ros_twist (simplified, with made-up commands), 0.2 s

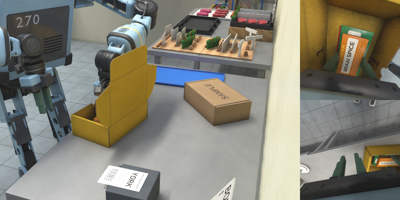R 366 -173 132, 20 4 -98, -37 93 -4, 26. L 432 48 48, -1 2 -100, -98 -19 0, 60. Base. Camera 1294 -691 659, -60 67 -44, 73 68 2

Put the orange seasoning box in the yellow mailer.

right_twist: {linear: {x: 0.000, y: 0.000, z: 0.000}, angular: {x: 0.00, y: 0.00, z: 0.00}}
right_gripper: {position: 0.026}
left_twist: {linear: {x: 0.001, y: -0.001, z: -0.005}, angular: {x: 0.00, y: 0.02, z: 0.02}}
left_gripper: {position: 0.073}
cmd_vel: {linear: {x: 0.000, y: 0.000}, angular: {z: 0.00}}
